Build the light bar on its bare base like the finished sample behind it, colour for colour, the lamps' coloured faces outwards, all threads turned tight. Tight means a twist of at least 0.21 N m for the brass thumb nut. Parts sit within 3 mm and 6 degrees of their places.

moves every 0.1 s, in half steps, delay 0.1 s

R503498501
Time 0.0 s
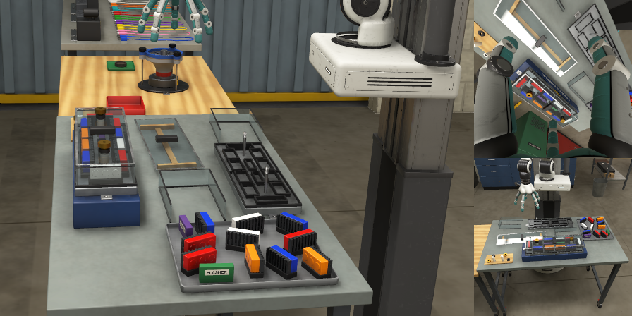C520 R467599742500600500509500400158t500410647i585472647m553573647r447573647l415472647e554486728

Ri502499499l498499499
Ri510497495l490497495
Ri519494490l481494490
Ri518494489l482494489
Ri517495487l483495487
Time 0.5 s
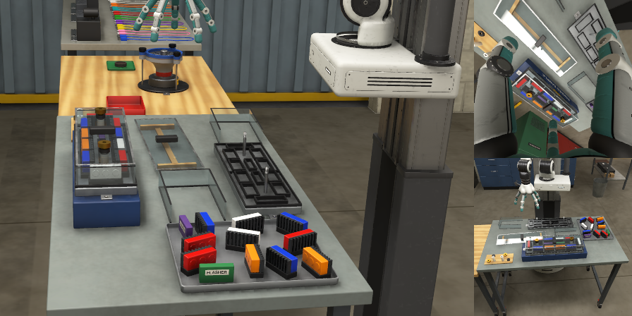C520 R467599742500600500509500400158t500410647i600467640m553573647r447573647l400467640e554486728

hold
Ri509497492l491497492
hold
Ri504499496l496499496
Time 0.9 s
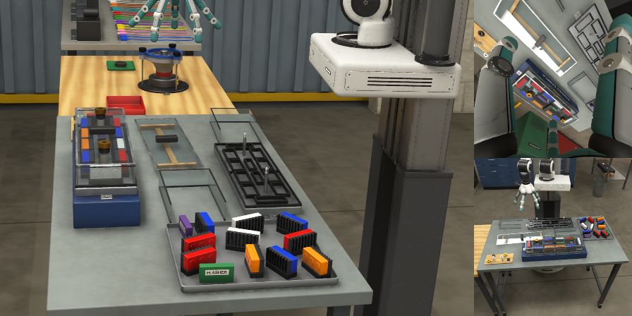C520 R467599742500600500509500400158t500410647i610464632m553573647r447573647l390464632e554486728

Ri502499498l498499498 B495501500
B483504500
B467508500
B455511500
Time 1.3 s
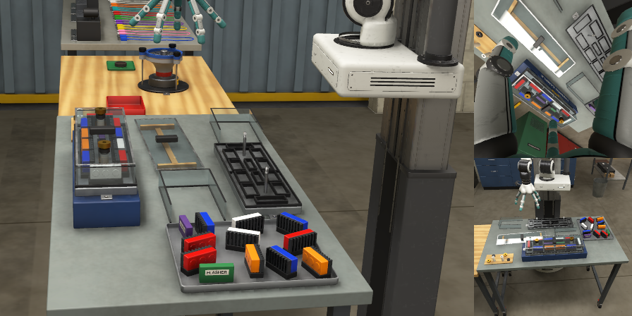C520 R470600742501600500509500400158t500410647i613463629m553573647r447573647l387463629e557486727

B449512501
B451511501
B460509500
B474506500
